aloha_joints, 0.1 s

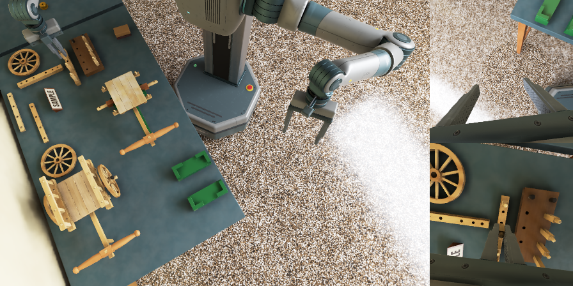R joints 83 85 -84 112 -91 89 -27, 456 -541 72, 0 0 -100, -81 58 0, 12. L joints 112 91 -88 128 89 -100 36, 430 519 220, 28 11 -95, 1 -99 -11, 100. Torso joints 625. Base. Camera 853 395 1136, -28 -14 -95, -43 90 0
[1.955, 1.584, -1.542, 2.237, 1.559, -1.742, 0.628, 0.78, 1.454, 1.482, -1.471, 1.950, -1.586, 1.561, -0.478, 0.09, 0.625, 0.000, 0.000, 0.000]

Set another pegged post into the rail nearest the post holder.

[1.955, 1.584, -1.542, 2.237, 1.559, -1.742, 0.628, 0.78, 1.434, 1.478, -1.482, 1.949, -1.599, 1.534, -0.476, 0.00, 0.625, 0.000, 0.000, 0.000]
